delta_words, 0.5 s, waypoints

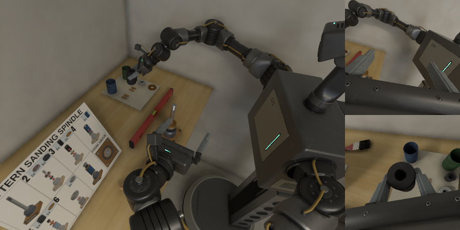R -146 647 823, -71 71 0, -1 -1 100, 49. L 90 429 318, 50 7 86, 86 -14 -49, 110. Camera 829, 9 75 65, 99 -11 0

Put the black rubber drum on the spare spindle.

R right 123 up 89 near 140 ccw 22 close 16 L right 0
